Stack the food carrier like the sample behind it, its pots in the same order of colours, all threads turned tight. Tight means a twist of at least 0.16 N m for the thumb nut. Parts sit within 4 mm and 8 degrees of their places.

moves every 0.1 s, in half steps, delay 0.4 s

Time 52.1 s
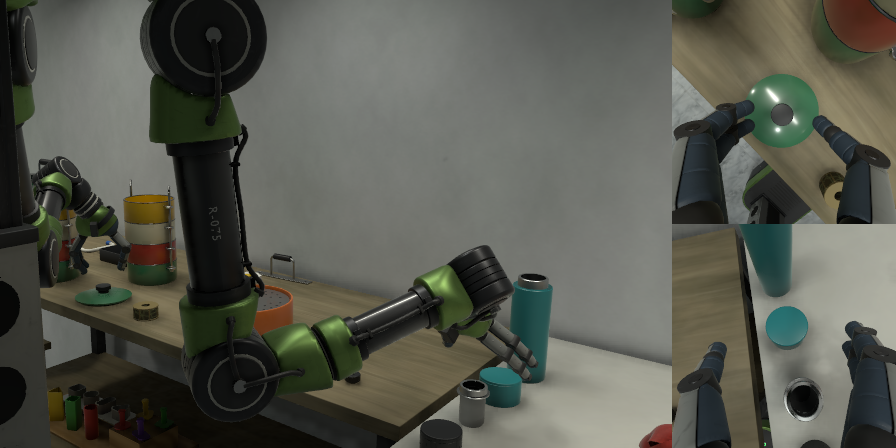C512 R561606510547574548572500430126t500425646i512574647m488574647e469584441 L366609638496595531599500514065t500541646i512460647m488460646e367578537

L499524498t500494500i500504500m500504500
L499542498t500495500i500505500m500505500
L499550498500502500500t500495500i500505500m500505500
L499548498t500495500i500505500m500505500
L499538498t500497500i500502500m500502500
L499524498t500492498i500506499m500505499
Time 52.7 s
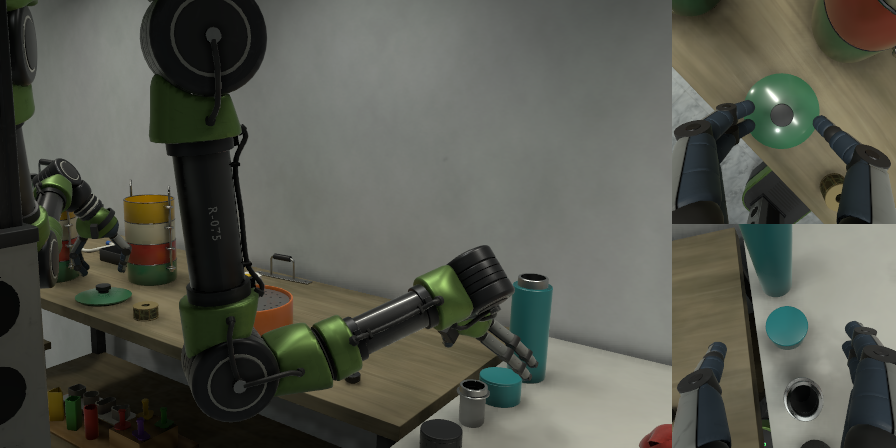C512 R561606510547574548572500430126t500425646i512574647m488574647e469584441 L366610638496595531599500514063t500540646i512461647m488461646e367578536

Lt500498500i500502500m500502500
Lt500494499i500505499m500505499
Lt500498501i500503501m500503501
Lt500489500i500512500m500511500
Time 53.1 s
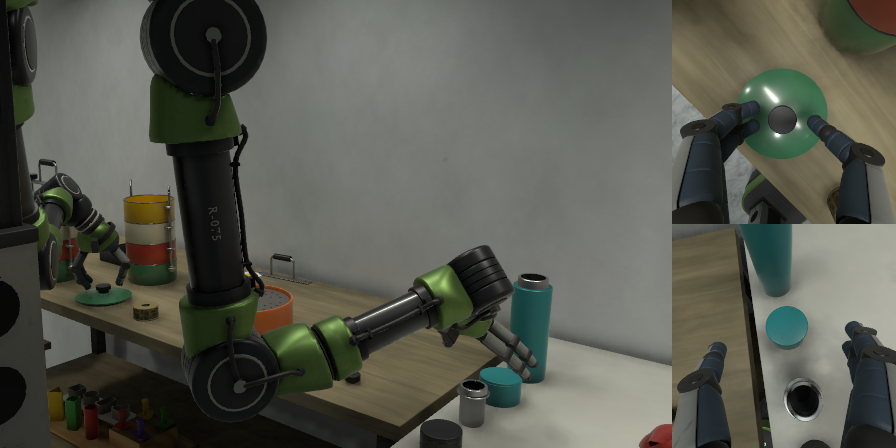C512 R561606510547574548572500430126t500425646i512574647m488574647e469584441 L366618638496595531599500513052t500535646i512466647m488466647e368579535

Lt500489501i500511501m500511501
Lt500489500i500513500m500512500
Lt500499499i500501499m500500499
Lt500496497i500502498m500503498
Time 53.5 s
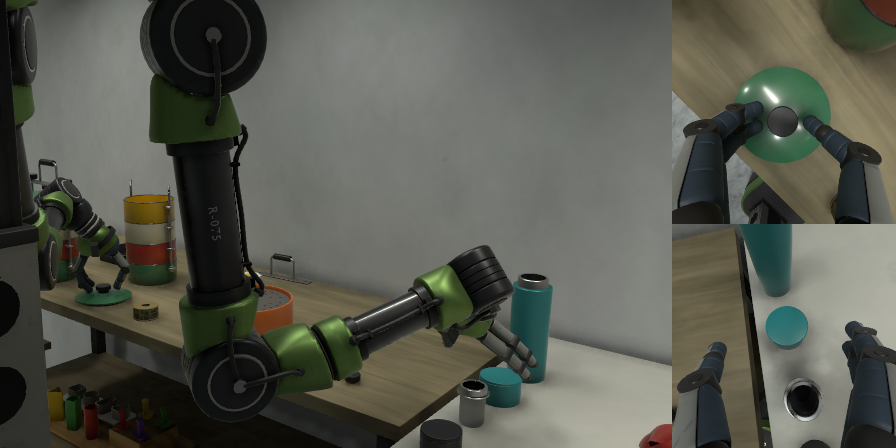C512 R561606510547574548572500430126t500425646i512574647m488574647e469584441 L366620638496595531599500513042t500529645i512470646m488470646e368579535

Lt500491496i500505497m500506497
Lt500489495i500507497m500508497
Lt500488496i500508497m500510497
Li500508498
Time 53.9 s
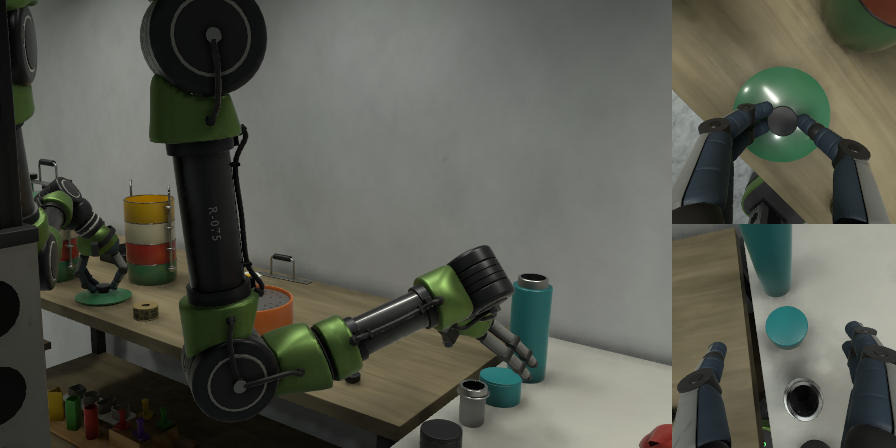C512 R561606510547574548572500430126t500425646i512574647m488574647e469584441 L366620638496595531599500513027t500522646i512479648m488477647e368579535

Lm500510498
hold
hold
hold
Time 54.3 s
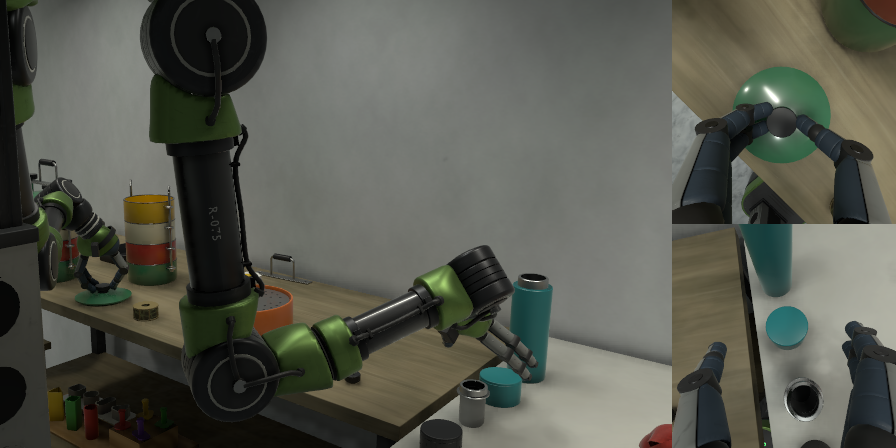C512 R561606510547574548572500430126t500425646i512574647m488574647e469584441 L366620638496595531599500513025t500521644i512479646m488477646e368579535

hold
L497500499
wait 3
L499482498500500500500
L499462498
L500430500
L500404500
L499380498
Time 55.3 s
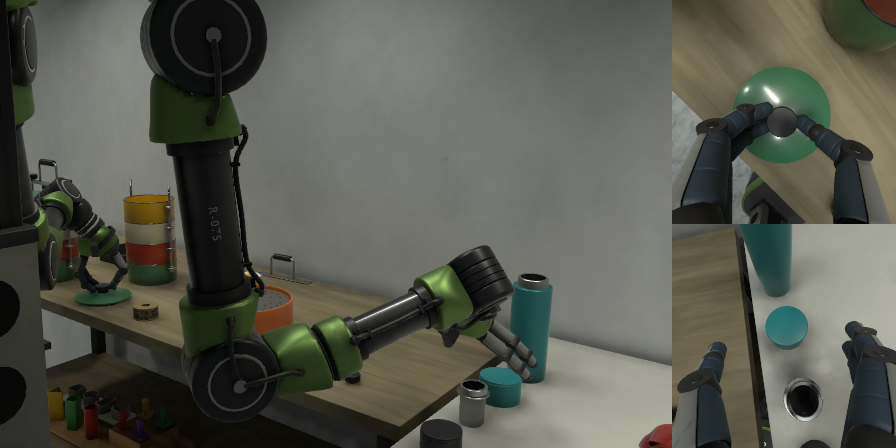C512 R561606510547574548572500430126t500425646i512574647m488574647e469584441 L366620638496595531599500513025t500521644i512480646m488478646e368579535

L499368498
L499362498
L501360502
L502360506500498500500
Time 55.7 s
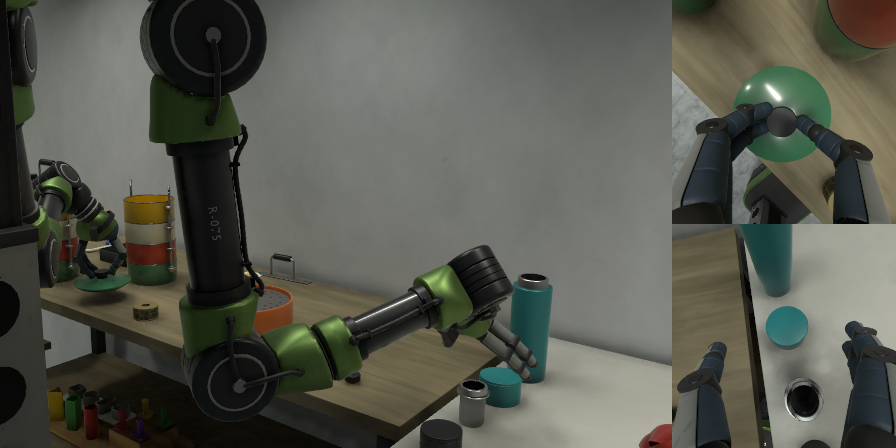C512 R561606510547574548572500430126t500425646i512574647m488574647e469584441 L366609639496595531599500513025t500521644i512480646m488477646e367578537

L507360512500496500500
L512362521500492500500
L516366532500490500500
L523376547500484500500
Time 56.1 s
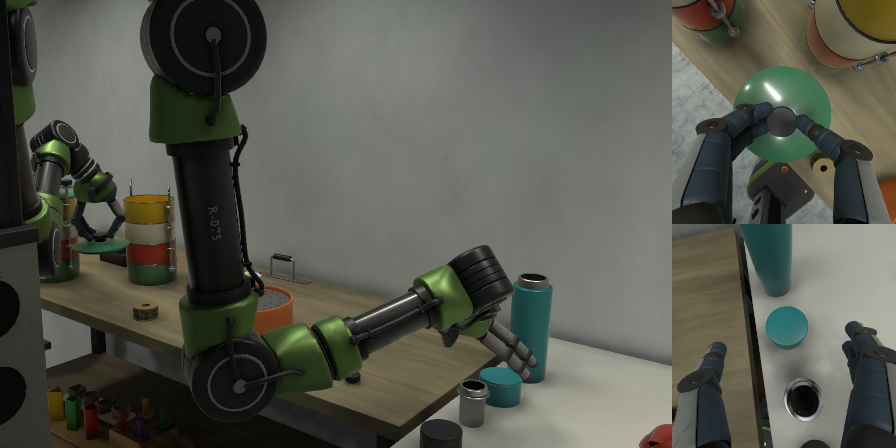C512 R561606510547574548572500430126t500425646i512574647m488574647e469584441 L366587639496595531599500513025t500521644i512480646m488477646e366575543

L530388564500480500500
L540410586500472500500
L548432602500468500500
L554458612500464500500
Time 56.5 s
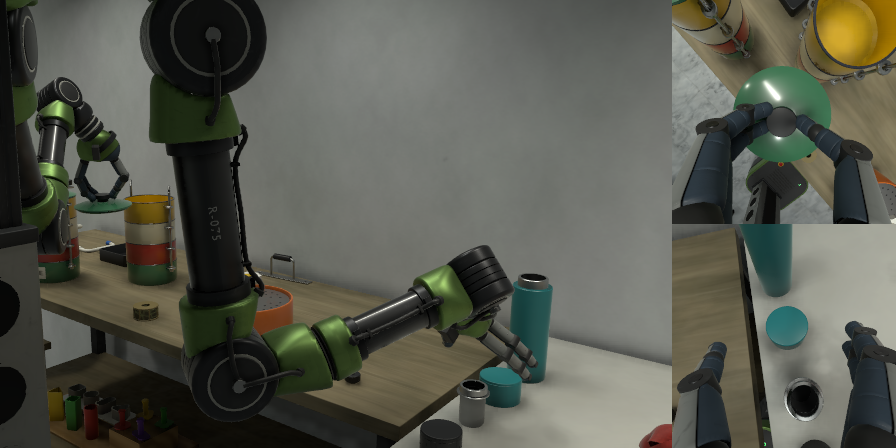C512 R561606510547574548572500430126t500425646i512574647m488574647e469584441 L368564643495595531598500517025t500521644i512480646m488477646e365568556

L555478616502462499500
L552500613503464501500
L547518600503468501500
L532532569503478501500
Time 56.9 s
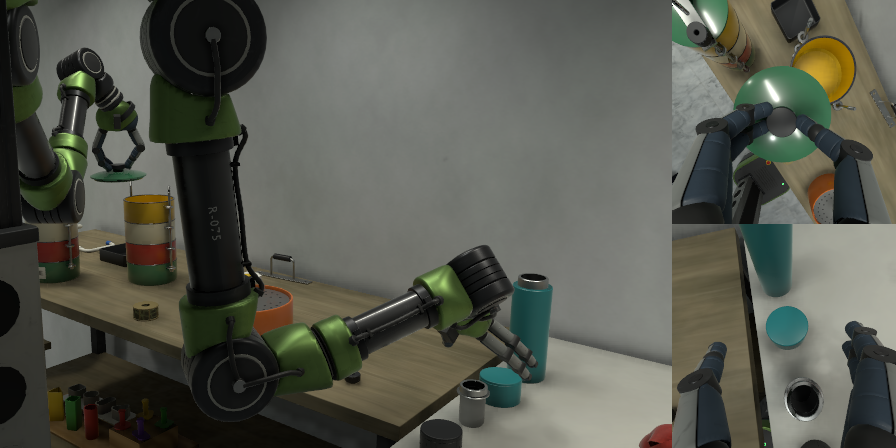C512 R561606510547574548572500430126t500425646i512574647m488574647e469584441 L374550658490595528595500533025t500521644i512480646m488477646e367557571

L519536540
L507528514503494501500t500490497m500511496
hold
hold
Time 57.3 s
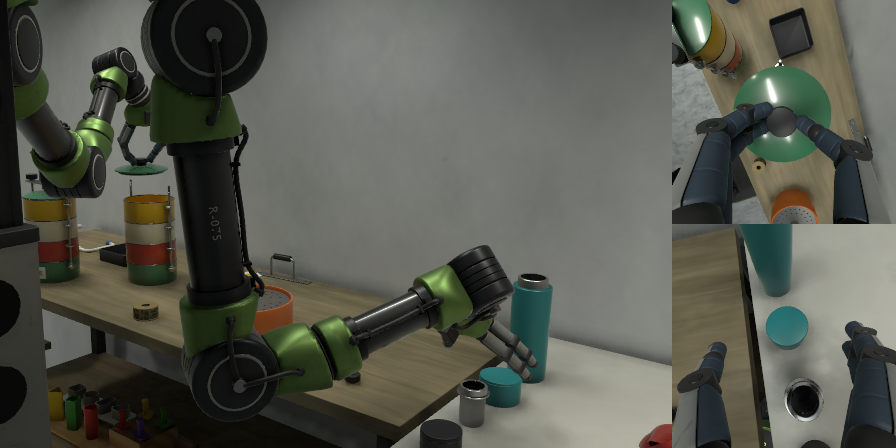C512 R561606510547574548572500430126t500425646i512574647m488574647e469584441 L382551676484595525586501551025t500521644i512480646m488477646e374546580

L499498498502500499500
hold
hold
L501510496497500499500
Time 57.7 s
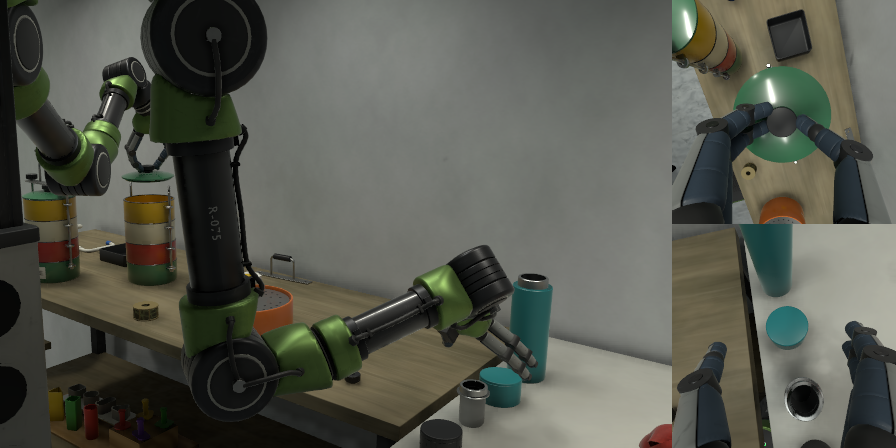C512 R561606510547574548572500430126t500425646i512574647m488574647e469584441 L384555680483595525584501554025t500521644i512480646m488478646e376545581

L501524496495500498500
L501542496
L499552496
L499550496
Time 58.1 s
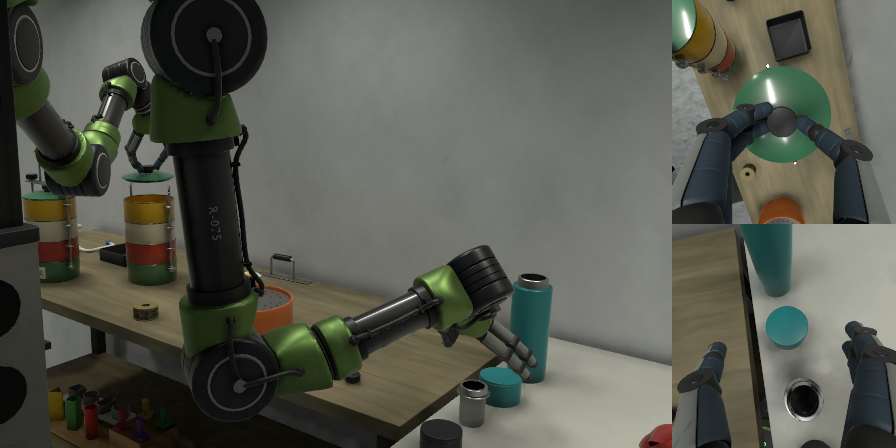C512 R561606510547574548572500430126t500425646i512574647m488574647e469584441 L384555680483595526584500554025t500521644i512480646m488478646e376545581

L499544496
L499532498
L501522497
L501512496
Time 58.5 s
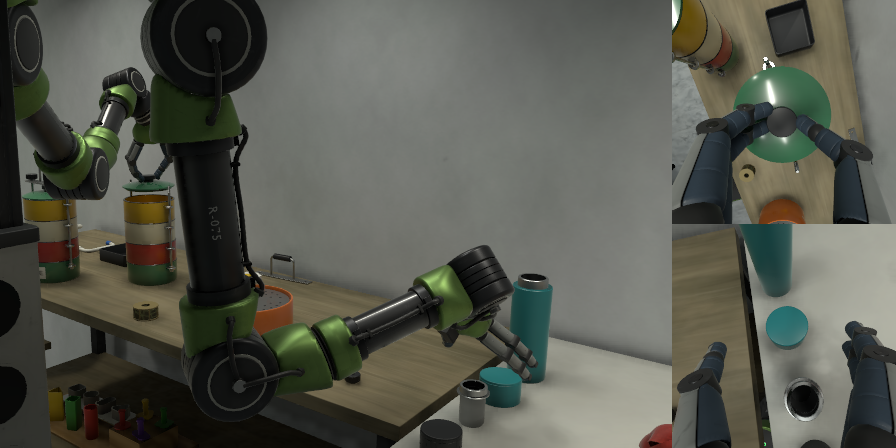C512 R561606510547574548572500430126t500425646i512574647m488574647e469584441 L384562680484596524584500554025t500521644i512480646m488478646e376547580

hold
hold
L499498498
hold
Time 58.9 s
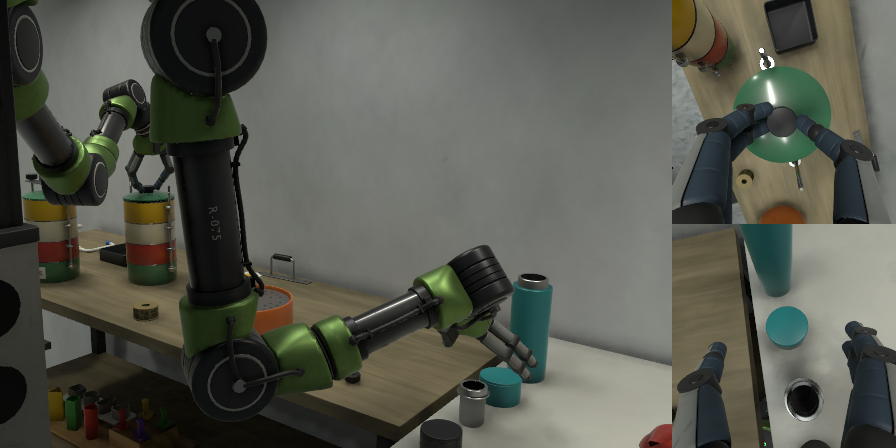C512 R561606510547574548572500430126t500425646i512574647m488574647e469584441 L384568680484596524584500554025t500521644i512480646m488478646e376549578

hold
Lt500495499i500504499m500505499
Lt500499500i500501500m500501500
Lt500501500i500498500m500498500
Lt500503500i500497500m500497500
Lt500504500i500496500m500496500
Lt500509500i500491500m500492500
Lt500509500i500490500
Lm500494500
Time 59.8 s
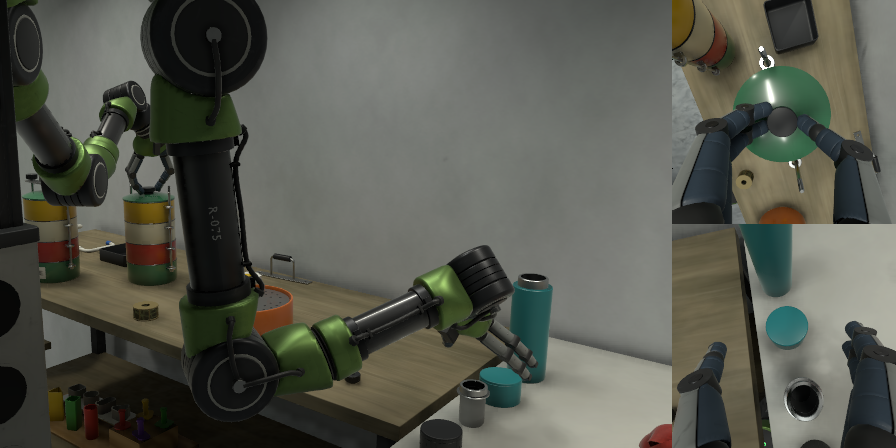C512 R561606510547574548572500430126t500425646i512574647m488574647e469584441 L384568680484596524584500554028t500523645i512478646m488476646e376549577

hold
Lt500502500
R499490498 L501490497
R500476500 L501474497
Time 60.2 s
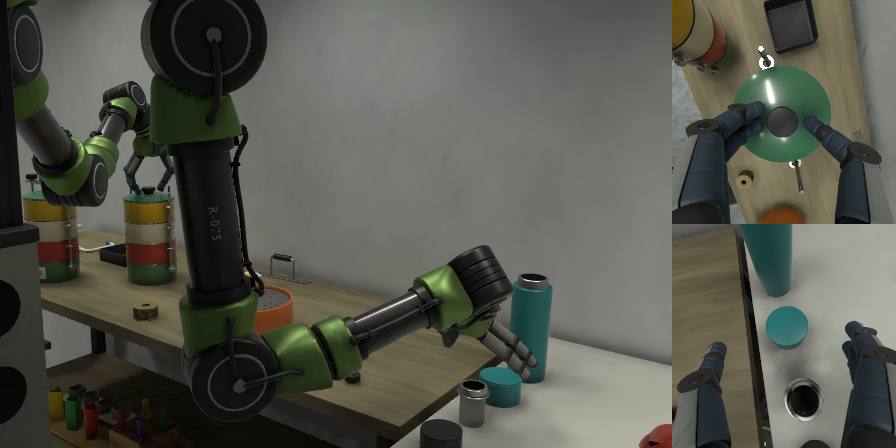C512 R561606510547574548572500430126t500425646i512574647m488574647e469584441 L384569680484596524584500554045t500531645i512470646m488469646e376549577

R500464500 L511450500501498497500
R499458498 L529426504501496491500
R499464498 L560428512503492484500
R499476498 L592450520506488475500
L615486524507484468500
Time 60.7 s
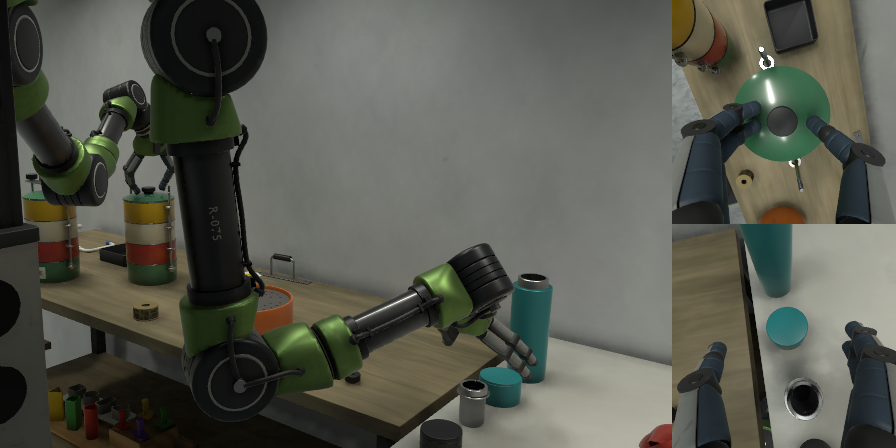C512 R561605510547574548572500430126t500425646i512574647m488574647e469584441 L384568680484596524584500554050t500534645i512467646m488467646e376549578

L625514523510484464500
L628532513512482464500
L627542498516482462500
L623546476516482462500
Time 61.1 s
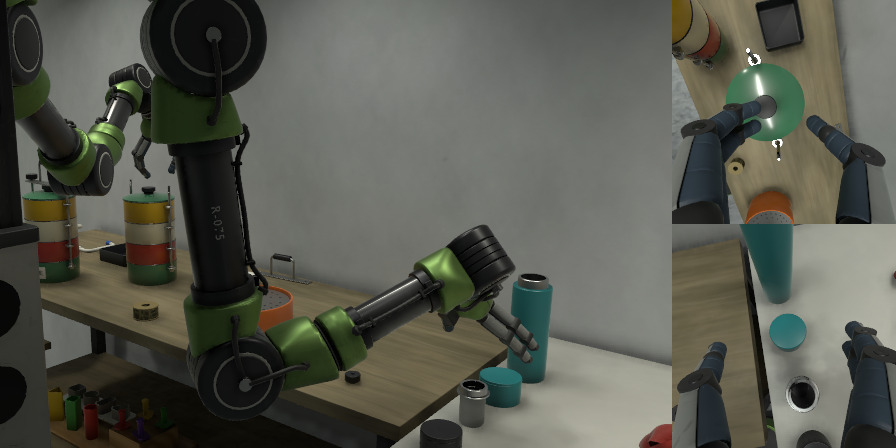C512 R561599510547574548572500430126t500425646i512574647m488574647e470583442 L392557682490596525582493557050t500534645i512467646m488467646e378544581

L618548455518482462500
L610548434519482463500
L601550421519482465500
L591556411520482467500
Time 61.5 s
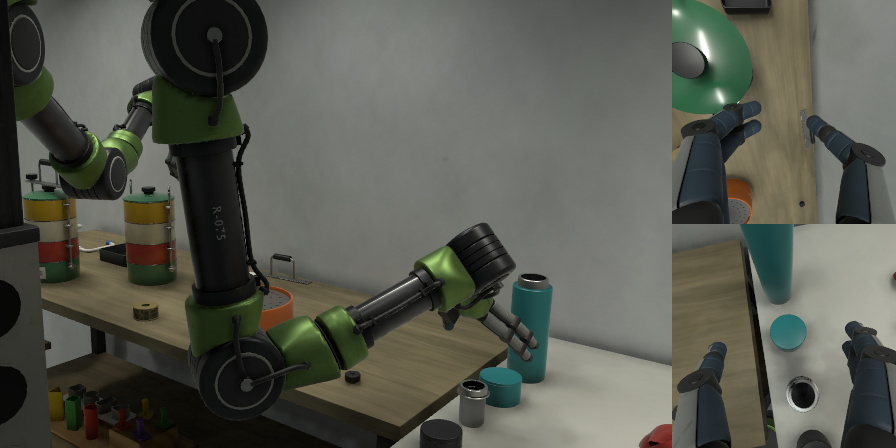C512 R561598510547574548572500430126t500425646i512574647m488574647e470583442 L413561685507595530572474564050t500534645i512467646m488467646e385547578

L581570413519484470500
L569588422516488475500
L555606435512490481500
L538618452510492486500
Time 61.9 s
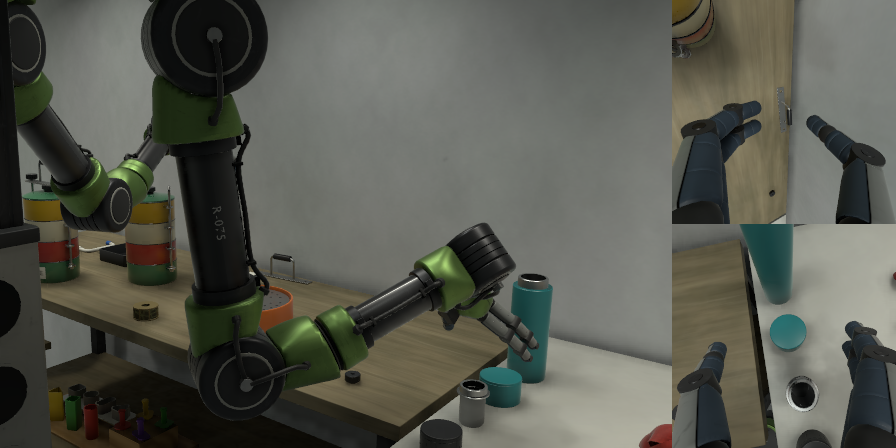C512 R561598510547574548572500430126t500425646i512574647m488574647e470583442 L433569677523588541558454567050t500534645i512467646m488467646e389561564

L523622470
L513608483504498494500
L504582492
L501552496
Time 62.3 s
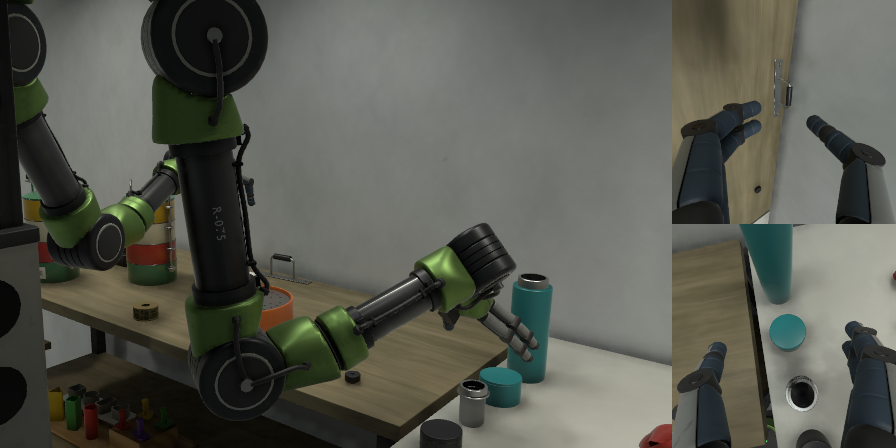C512 R561598510547574548572500430126t500425646i512574647m488574647e470583442 L445582664532580552544439566050t500534645i512467646m488467646e390573546

L499526496
hold
hold
hold
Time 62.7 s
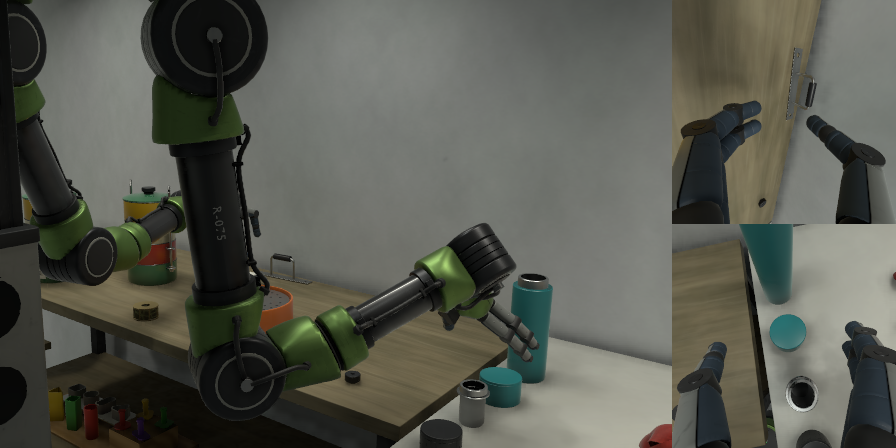C512 R561599510547574548572500430126t500425646i512574647m488574647e470583442 L449601661534577555540436565050t500534645i512467646m488467646e389576539

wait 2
B504500500
B514501500
B528502500
B539502500
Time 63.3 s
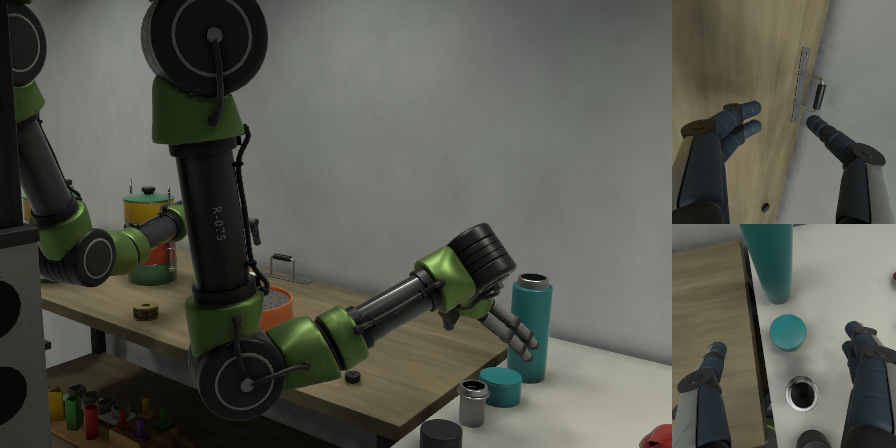C512 R561599510547574548572500430126t500425646i512574647m488574647e470583442 L449604660534576555540436565050t500534645i512467646m488467646e389576539

B544502500
B542502499
B533501499
B519501500
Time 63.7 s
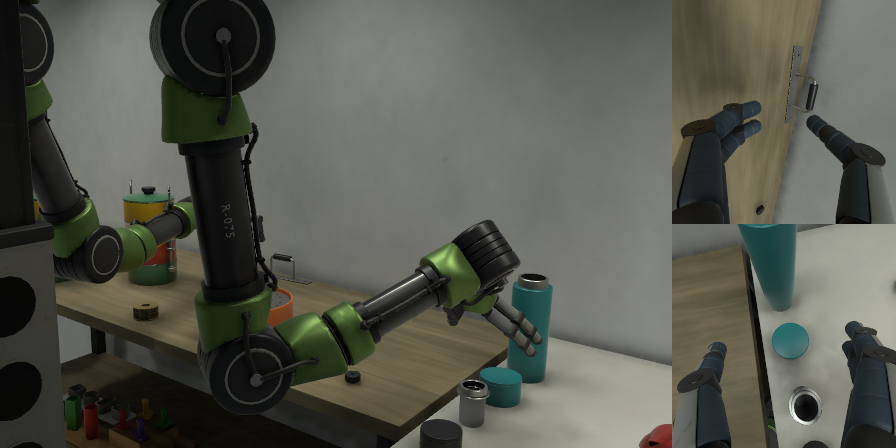C512 R564598515547574548572500430126t500425646i512574647m488574647e474583447 L452603666534576555540435565050t500534645i512467646m488467646e392576543

hold
hold
hold
hold
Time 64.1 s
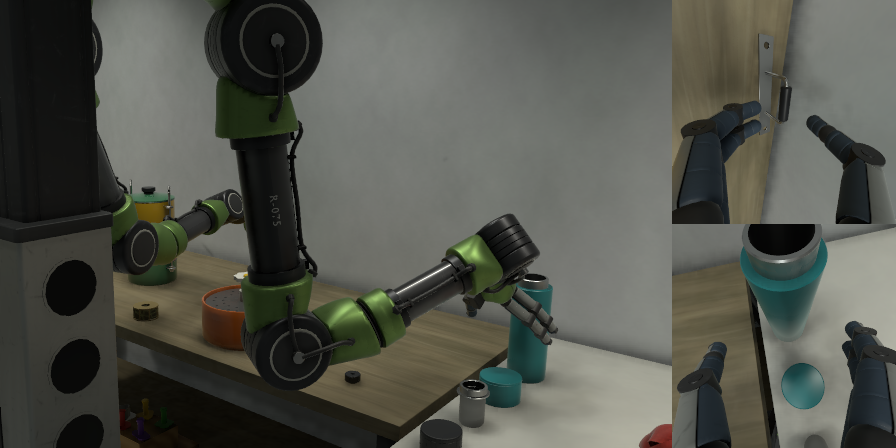C512 R575599531547575548572500430126t500425646i512574647m488574647e483583461 L463606681534577554540436566050t500534645i512467646m488467646e401576558

hold
hold
hold
hold
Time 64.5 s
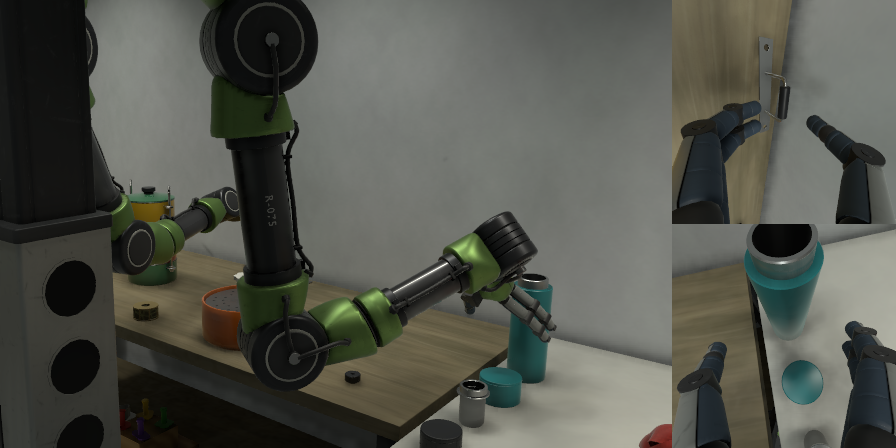C512 R573598529547574548572500430126t500425646i512574647m488574647e483584462 L461603679534576555540435565050t500534645i512467646m488467646e402576558

hold
hold
hold
hold
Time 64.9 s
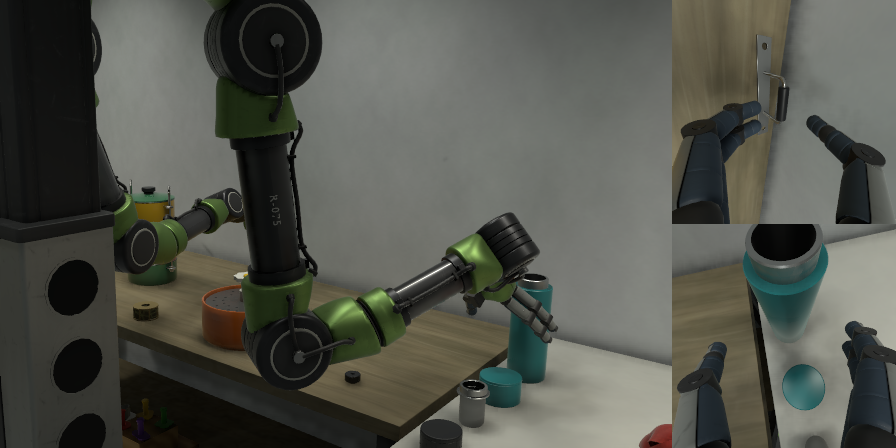C512 R574599530547574548572500430126t500425646i512574647m488574647e484583462 L462605681534577555540436565050t500534645i512467646m488467646e402576559

L498500501m500499500
hold
hold
L498498501
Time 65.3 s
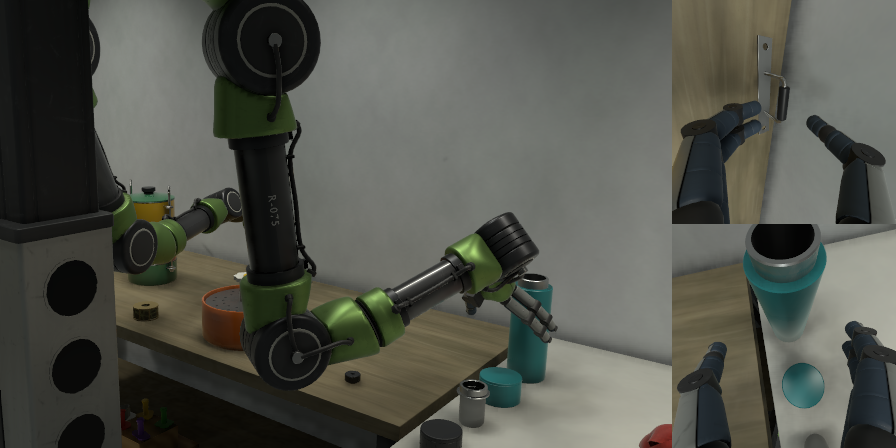C512 R574599530547574548572500430126t500425646i512574647m488574647e484583462 L462604680534576555540436565050t500534645i512467646m488467646e402576559

hold
hold
hold
hold
L504510505t500499500i500501500m500501500
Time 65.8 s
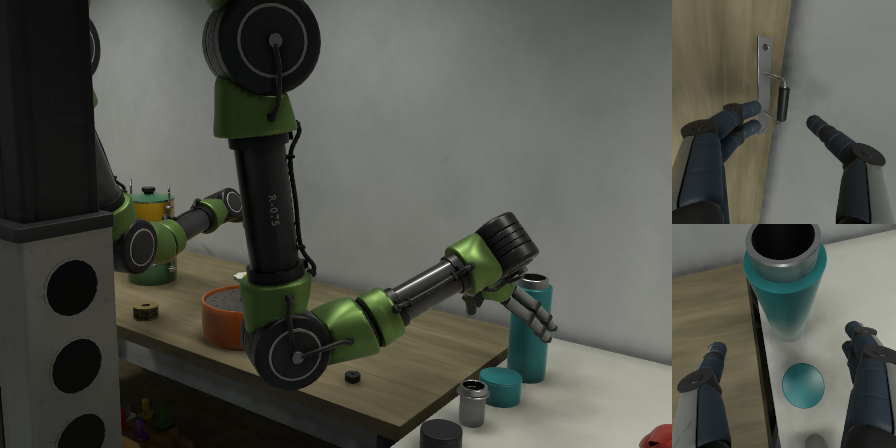C512 R574598530547574548572500430126t500425646i512574647m488574647e484583462 L462604680534576555540436565050t500534645i512467646m488467646e402576559

L509522512t500494500i500505500m500504500
L515536522t500496500
L517542528t500496500i500505500m500505500
L517538528t500497500i500504500m500504500
L515532522t500497500m500502500
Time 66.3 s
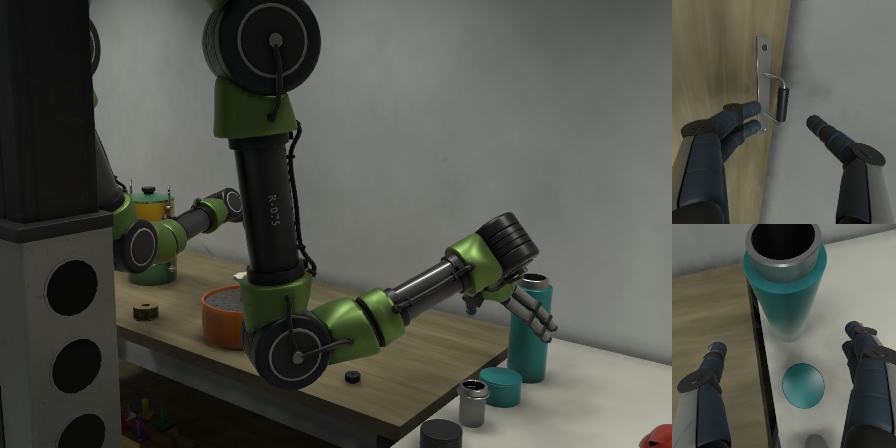C512 R574599530547574548572500430126t500425646i512574647m488574647e484583462 L462605681534576555540436565050t500534645i512467646m488467646e402576559

L509518514t500489497i500508498m500507498
Lt500498500i500502500m500501500
Lt500494499i500506499m500506499
Lt500500502i500502501m500501501
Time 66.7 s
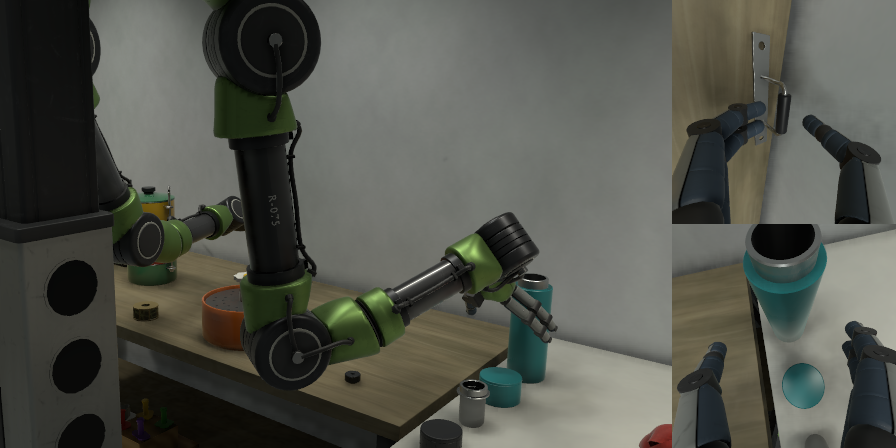C512 R574599530547574548572500430126t500425646i512574647m488574647e484583462 L465611685534577555540436565040t500529645i512472646m488471646e404574564

Lt500498501i500503501m500503501
Lt500498501i500503501m500503501
Lt500496500i500504500m500504500
Lt500496500i500505500m500505500
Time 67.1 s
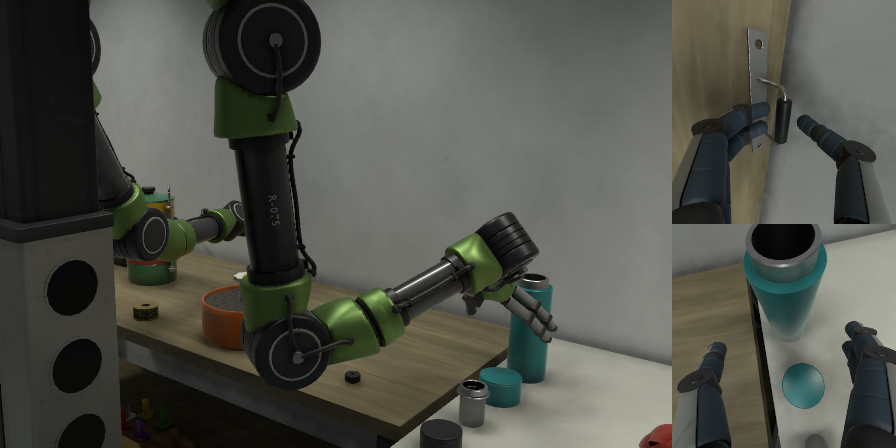C512 R574599530547574548572500430126t500425646i512574647m488574647e484583462 L466614687534576555540436565030t500523644i512477646m488475646e405572566

Lt500496500i500505500m500505500
Lt500496500i500505500m500504500
Lt500496500i500505500m500505500
Lt500496500i500506500m500505500
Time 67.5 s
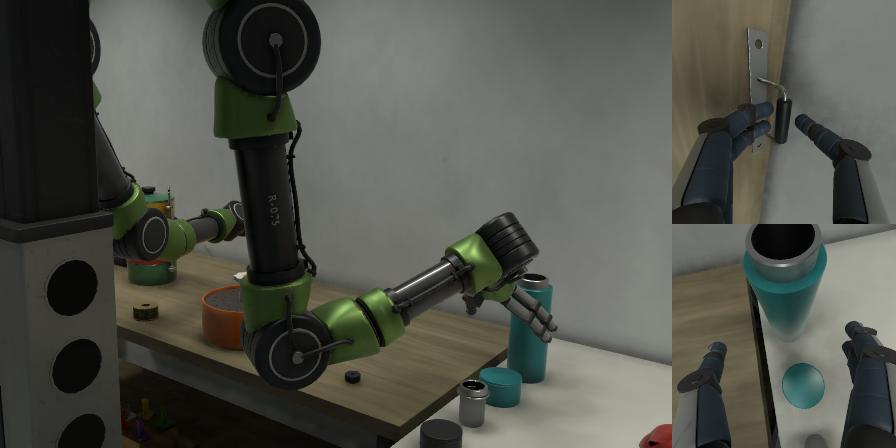C512 R574599530547574548572500430126t500425646i512574647m488574647e484583462 L466614687534576555540436565023t500520645i512481647m488479646e405572566

Lt500501500i500500499m500505500
Lt500497499i500504498m500502499
Lt500489495i500509496m500506497
L497498499t500482492i500514495m500511495
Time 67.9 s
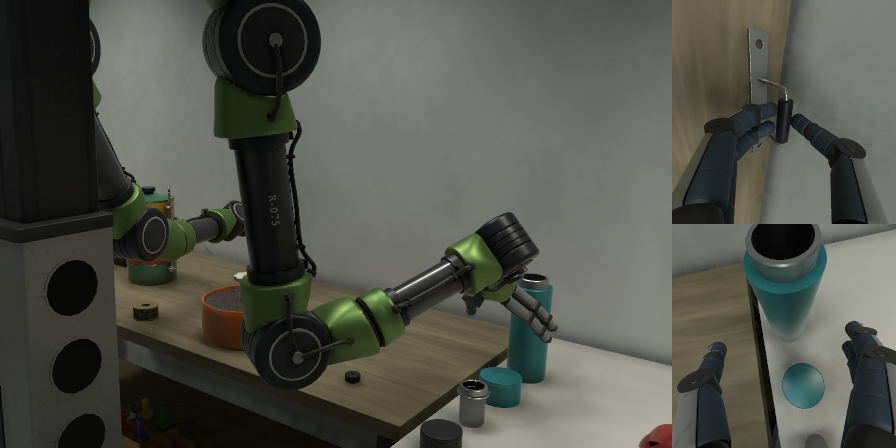C512 R574599530547574548572500430126t500425646i512574647m488574647e484583462 L466614687534576555540436565014t500516645i512485647m488484646e405572566

Lt500481491i500516494m500514494
hold
Lt500483492
L499498498
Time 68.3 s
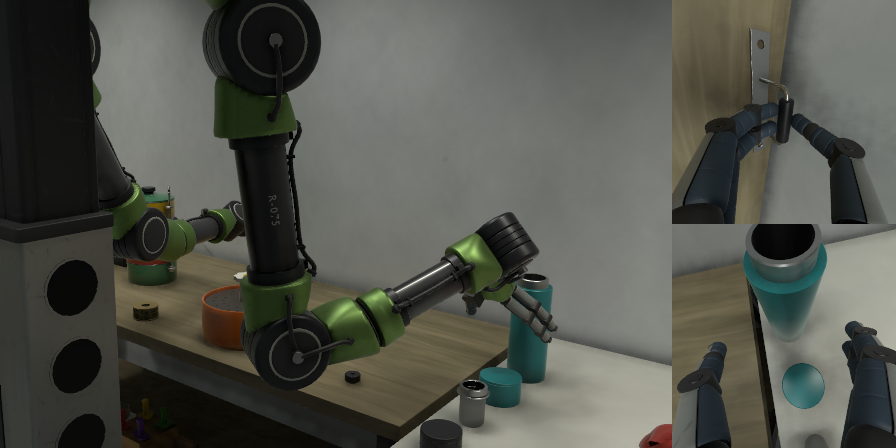C512 R574599530547574548572500430126t500425646i512574647m488574647e484583462 L466614687534577555540436565012t500515645i512486647m488486646e405572566

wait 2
L499482498
L497462499
L495428498
L489402498
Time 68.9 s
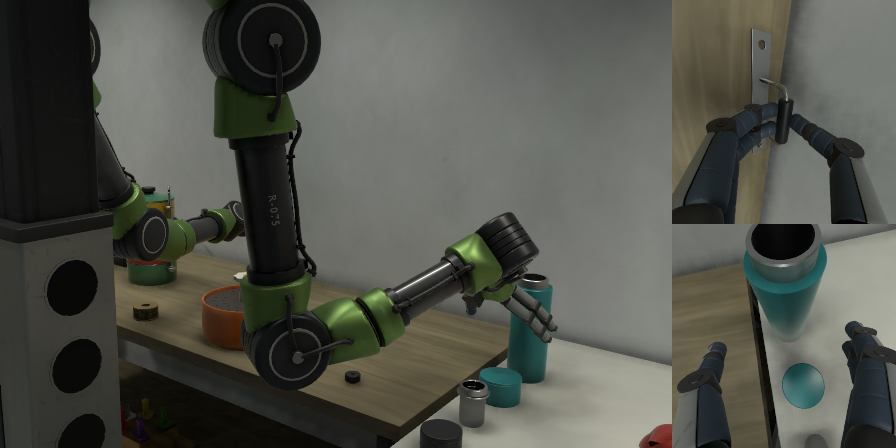C512 R574599530547574548572500430126t500425646i512574647m488574647e484583462 L466614687534576555540436565010t500514644i512487647m488486646e405572566

L477380496
L462370495
L444370493500502500500
L431376491
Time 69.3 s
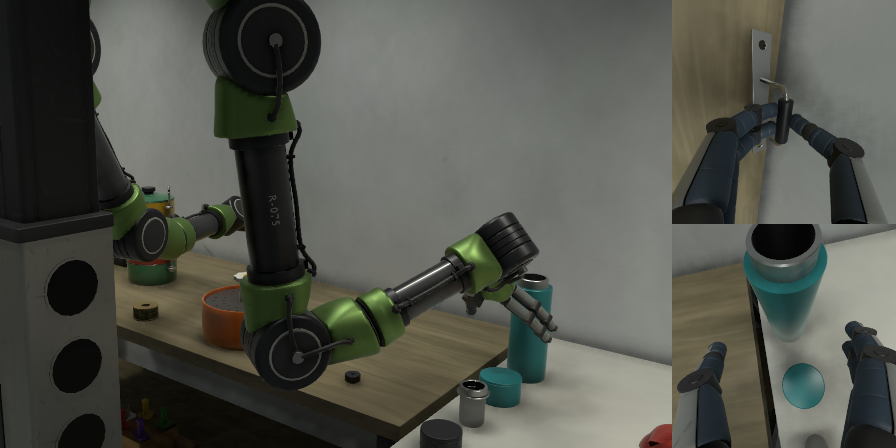C512 R574599530547574548572500430126t500425646i512574647m488574647e484583462 L466609687534577555540436565010t500513644i512487647m488486646e405572566

L417386490
L407396489500504500500
L396406489
L389412487500504500500
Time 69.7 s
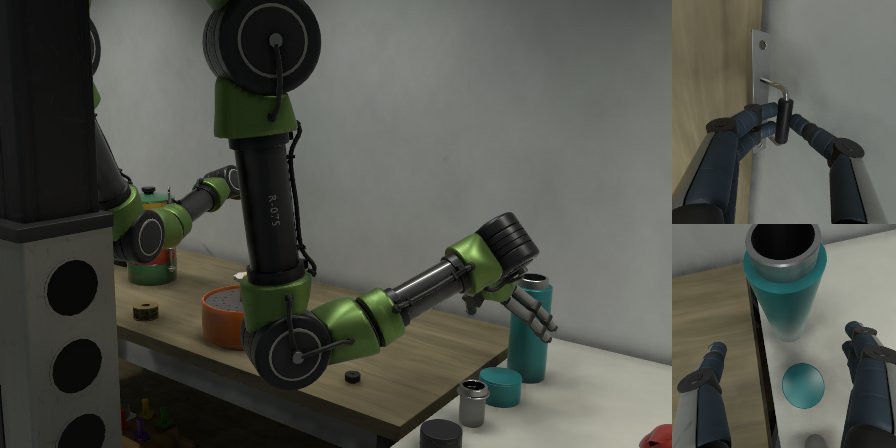C512 R574599530547574548572500430126t500425646i512574647m488574647e484583462 L461589687534576555540436565010t500513644i512487647m488486646e403573565

L382420486500504500500
L377428485500504500500
L376434486500504500500
L374438486500504500500
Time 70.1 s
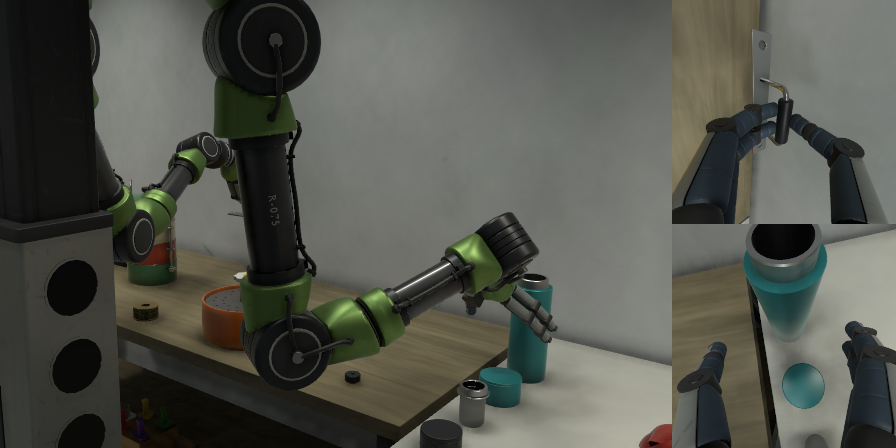C512 R574599530547574548572500430126t500425646i512574647m488574647e484583462 L446572685535576554541436564010t500513644i512487647m488486646e398573566

L374438486500504500500
L371440485501504502500
L371444485500504500500
L370450483500504500500t500484493i500516493
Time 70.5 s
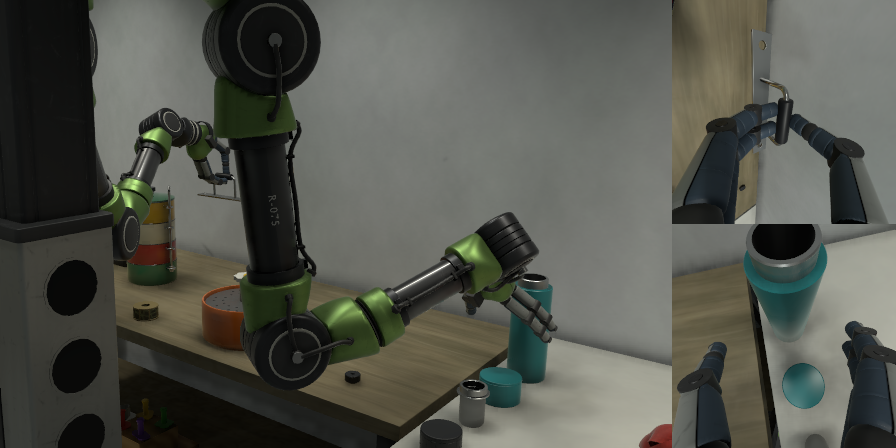C512 R574598530547574548572500430126t500425646i512574647m488574647e484583462 L427560683536576553543436564010t500513644i512487647m488486646e391573568

L373460485500504500500
L384472485
L413492489
L446508492
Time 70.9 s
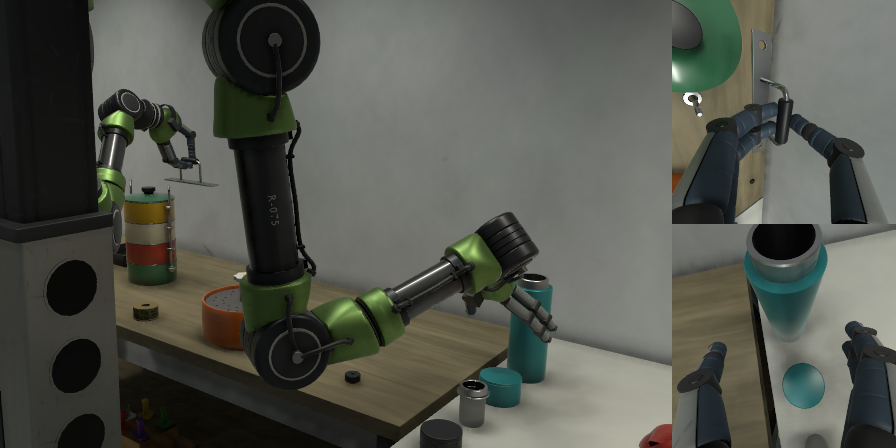C512 R574598530547574548572500430126t500425646i512574647m488574647e484583462 L406550681537576553544435562010t500513644i512487647m488486646e383571572

L475512494500502500500
L490510497
hold
hold
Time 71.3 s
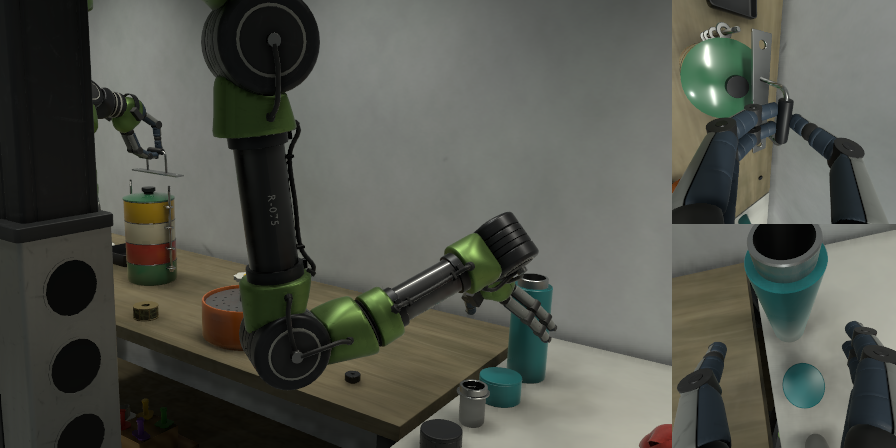C512 R574598530547574548572500430126t500425646i512574647m488574647e484583462 L386545679538576552545435562010t500513644i512487647m488486646e374569574

hold
hold
hold
L501496496
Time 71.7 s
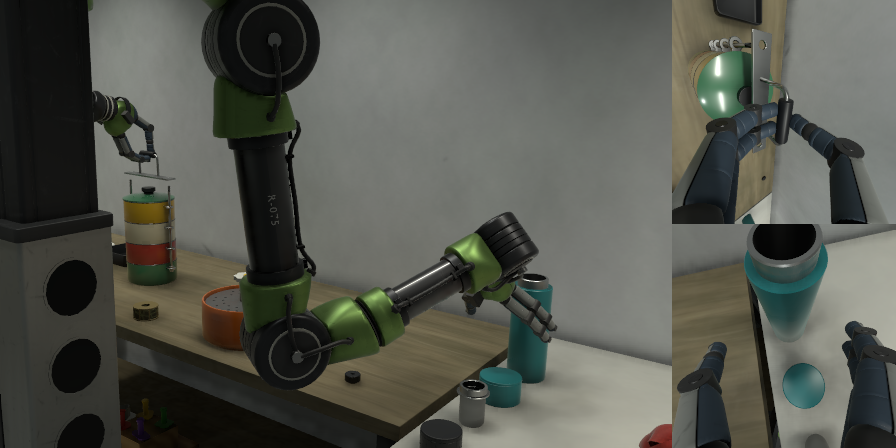C512 R574598530547574548572500430126t500425646i512574647m488574647e484583462 L383547679539576552546435561010t500513644i512487647m488486646e373569574

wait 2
L502498495499496503500
L502502495495494504500
L502510495495494504500
L502514495
L501516496499498503500
L501516496
